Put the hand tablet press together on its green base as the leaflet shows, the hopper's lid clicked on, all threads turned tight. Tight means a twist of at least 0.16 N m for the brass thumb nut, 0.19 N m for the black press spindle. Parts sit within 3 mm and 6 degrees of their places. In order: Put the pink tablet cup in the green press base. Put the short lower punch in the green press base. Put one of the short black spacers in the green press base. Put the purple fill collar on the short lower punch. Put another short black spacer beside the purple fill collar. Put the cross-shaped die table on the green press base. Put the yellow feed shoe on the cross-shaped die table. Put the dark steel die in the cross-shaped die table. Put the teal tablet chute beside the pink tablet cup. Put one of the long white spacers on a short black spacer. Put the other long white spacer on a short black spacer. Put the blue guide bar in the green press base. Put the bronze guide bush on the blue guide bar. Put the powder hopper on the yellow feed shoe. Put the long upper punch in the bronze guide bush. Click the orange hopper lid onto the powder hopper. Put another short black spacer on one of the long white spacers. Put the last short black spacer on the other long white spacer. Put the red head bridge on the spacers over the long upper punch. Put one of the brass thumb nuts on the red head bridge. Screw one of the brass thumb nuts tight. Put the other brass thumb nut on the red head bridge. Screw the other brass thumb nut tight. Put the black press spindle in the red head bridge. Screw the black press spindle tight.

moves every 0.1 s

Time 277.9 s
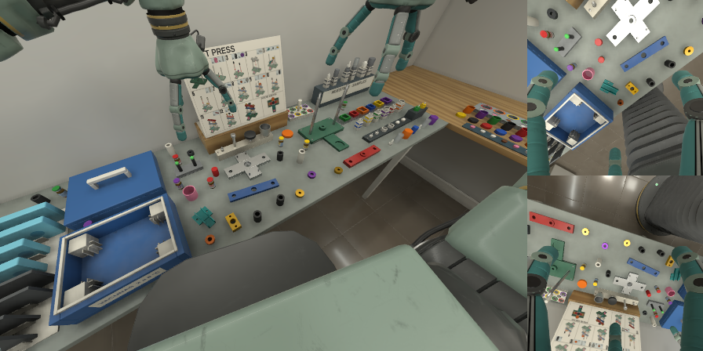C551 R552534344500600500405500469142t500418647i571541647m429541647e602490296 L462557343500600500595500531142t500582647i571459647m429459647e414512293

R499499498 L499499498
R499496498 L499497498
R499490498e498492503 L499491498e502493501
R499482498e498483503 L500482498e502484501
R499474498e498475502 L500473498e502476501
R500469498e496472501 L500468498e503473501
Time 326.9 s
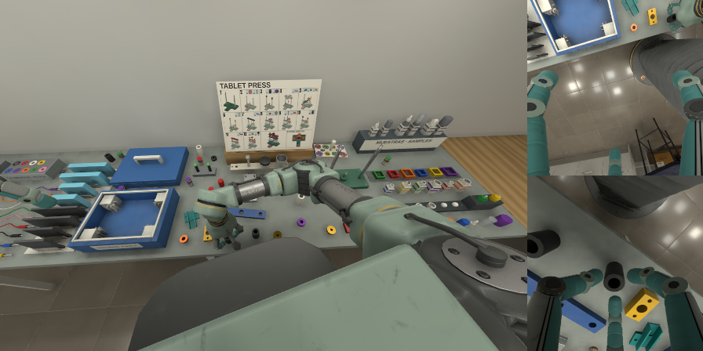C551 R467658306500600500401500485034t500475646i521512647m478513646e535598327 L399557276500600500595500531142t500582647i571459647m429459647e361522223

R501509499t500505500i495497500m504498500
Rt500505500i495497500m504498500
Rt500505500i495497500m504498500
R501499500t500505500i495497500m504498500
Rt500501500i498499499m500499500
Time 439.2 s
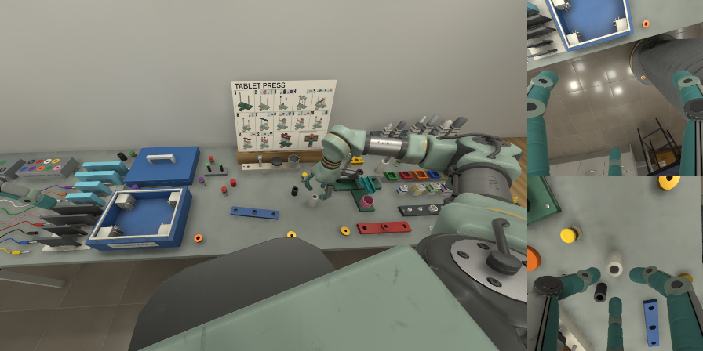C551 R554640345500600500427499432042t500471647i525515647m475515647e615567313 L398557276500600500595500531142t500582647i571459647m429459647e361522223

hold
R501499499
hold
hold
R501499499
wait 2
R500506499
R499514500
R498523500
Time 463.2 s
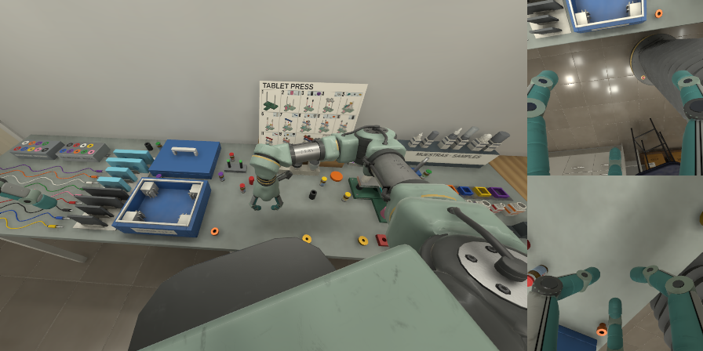C551 R503644332501600500501500400044t500470647i526515646m474515646e575577335 L399557276500600500595500531142t500582647i571459647m429459647e362522224

hold
hold
R507499501500501501500
hold
hold
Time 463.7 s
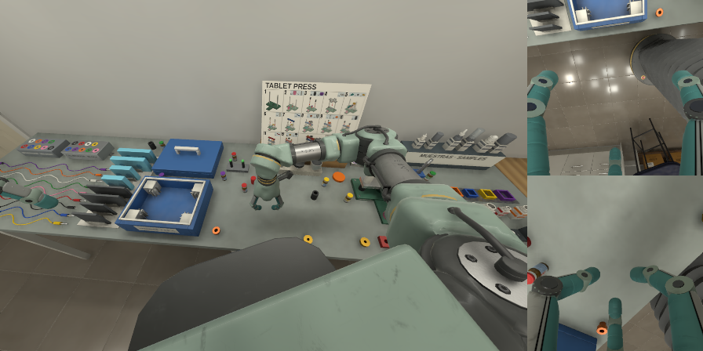C551 R503644332500600500500500400044t500470647i526515646m474515646e572577335 L398557276500600500595500531142t500582647i571459647m429459647e360522222

hold
R498499498
hold
hold
hold
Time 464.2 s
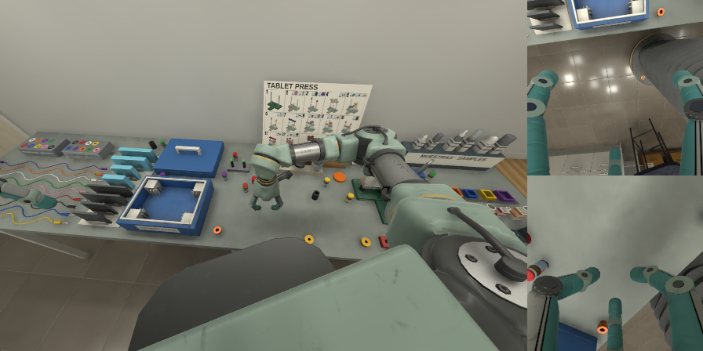C551 R503644332500600500501500400044t500470647i526515646m474515646e573577335 L399557276500600500595500531142t500582647i571459647m429459647e361522222

hold
R494495497
R485492493
R472491488
R462494484
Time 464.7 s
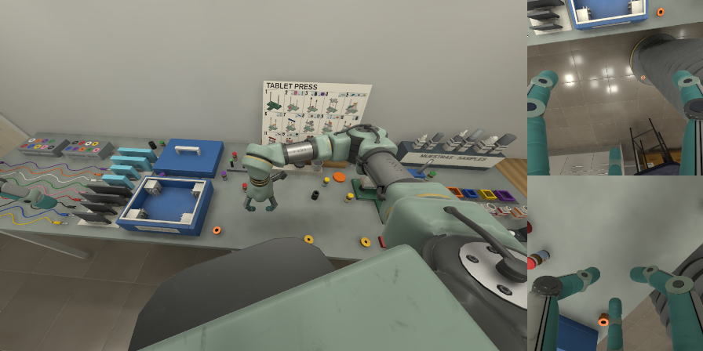C551 R496642329500600500500500400044t500470647i526515646m474515646e567577337 L398557276500600500595500531142t500582647i571459647m429459647e361522222

R450498480
R443502477
R439507474
R441511474
R447513477
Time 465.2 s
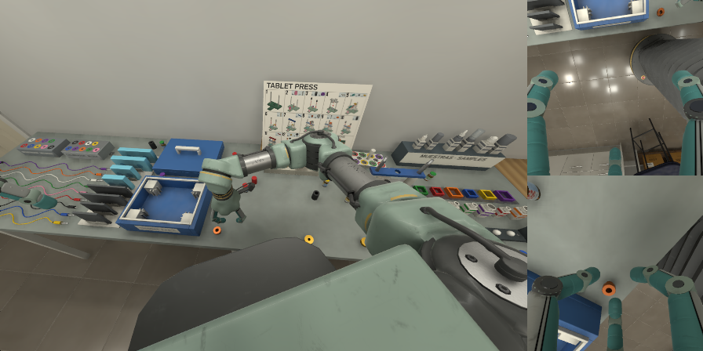C551 R469645318501600500501500400044t500470647i526515646m474515646e540581336 L399557276500600500595500531142t500582647i571459647m429459647e361522222

R457514482
R471514488
R483514492
R493509496
Re496500499
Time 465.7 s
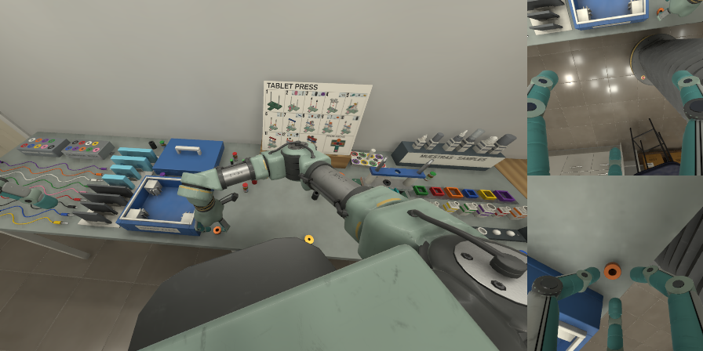C551 R458651314501600500500500400044t500470647i526515646m474515646e526586331 L399557276500600500595500531142t500582647i571459647m429459647e361522223

hold
hold
hold
R500506499
R499513499
R497522499
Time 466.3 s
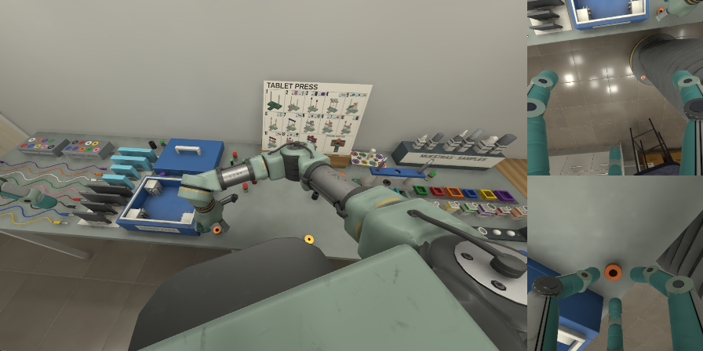C551 R457653314500600500500500400044t500470647i526515646m474515646e525586331 L399557276500600500595500531142t500582647i571459647m429459647e361522223

R496525499t500505500i496498500m503498500e495512492
R498524499e496511493
R500518500t500506500i496498500m503498500
R501510499t500505500i496498500m503498500
Rt500505500i496498500m503498500
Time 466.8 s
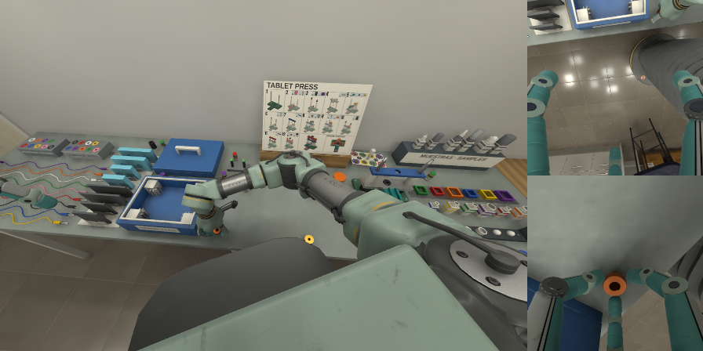C551 R456663314501600500501500400033t500477647i522512647m478513646e524591328 L399557276500600500595500531142t500582647i571459647m429459647e361522223

Rt500505500i496498500m503498500
Rt500506500i496498500m504498500
Rt500506500i496497500
Rt500502499i498499499m501500500
Rt500505497i493496496m506496497
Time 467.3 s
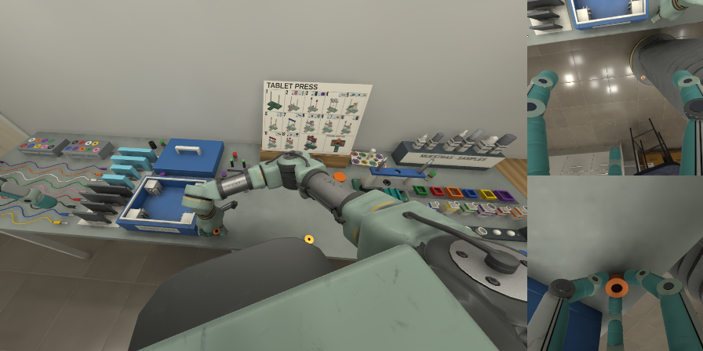C551 R456663314500600500501500400025t500482647i518511647m480512647e524591328 L399557276500600500595500531142t500582647i571459647m429459647e361522223

R501497500t500508495i488493493m511493494
R501489500t500511495i486492493m514491493
R502478500i487493494
R507466502
R516459505500499500500
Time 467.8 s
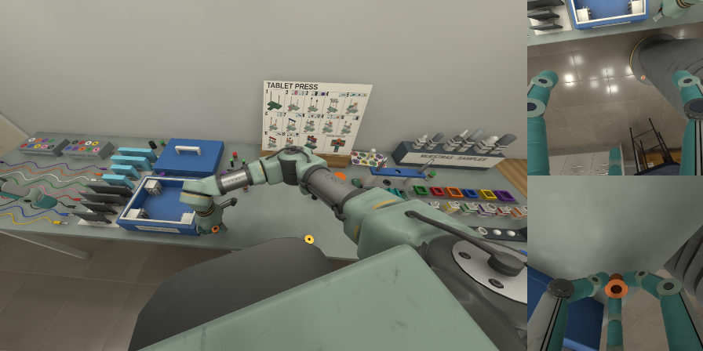C551 R457657314500600500500500400023t500483646i517510646m481511646e525587330 L399557276500600500595500531142t500582647i571459647m429459647e362522223

R532457512
R547459518
R560465524
R566470526499499500500
R569475527
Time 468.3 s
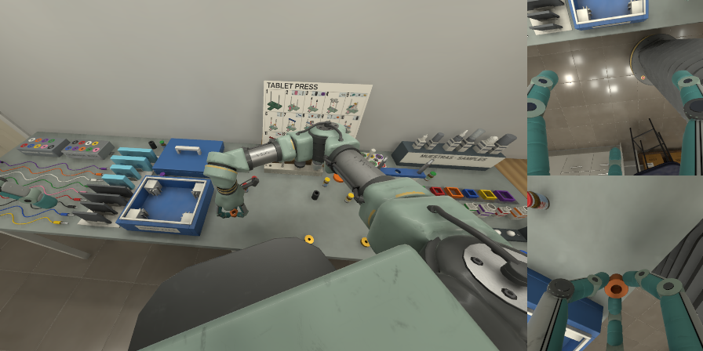C551 R478639323500600500502500400023t500483646i517510646m481511646e547575339 L399557276500600500595500531142t500582647i571459647m429459647e361522223

R569478527500499500500
R570482528
R571485528500499500500
R571487529
R572488529
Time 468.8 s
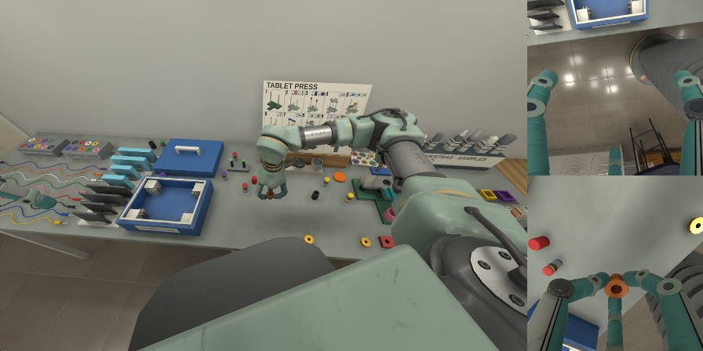C551 R510631337499600500503500400023t500483646i517510646m481511646e581565336 L399557276500600500595500531142t500582647i571459647m429459647e361522222

R572490529500499499500
R572492529
R571494528500499500500i487495494m514493493
R570495528500499500500
R565498526
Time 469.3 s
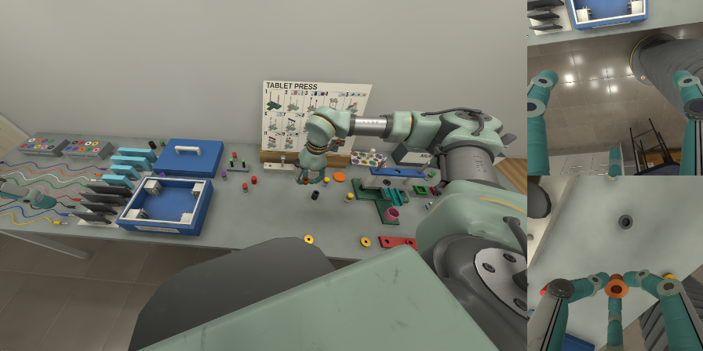C551 R543628351499600500505500400023t500484646i516510646m481511646e607558322 L398557276500600500595500531142t500582647i571459647m429459647e361522222

R557501522
R543505516
R529506511
R514505505
hold
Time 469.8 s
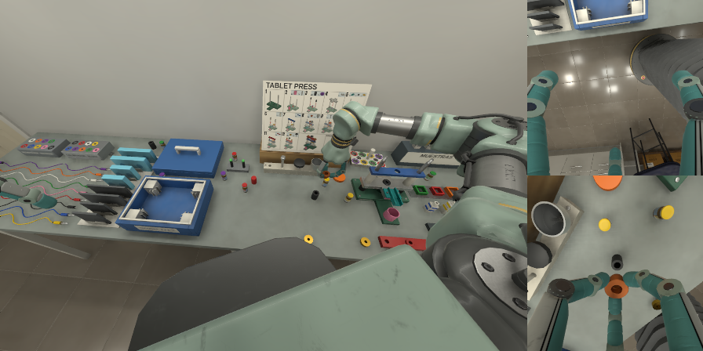C551 R562631359499600500505500400023t500484646i516510646m481511646e616557314 L398557276500600500595500531142t500582647i571459647m429459647e360522222

R500499499
hold
hold
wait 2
R498498499
hold
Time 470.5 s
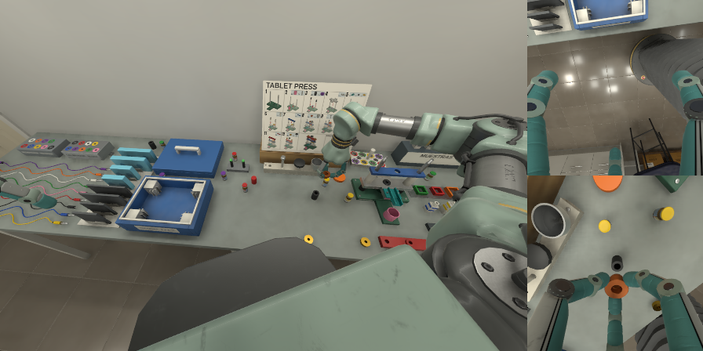C551 R562631359500600500505500400023t500484646i516510646m481511646e616558314 L398557276500600500595500531142t500582647i571459647m429459647e361522222

hold
hold
Rt499509496i488494494m515493493 B500500499
B499497489
B497492472
B495488458
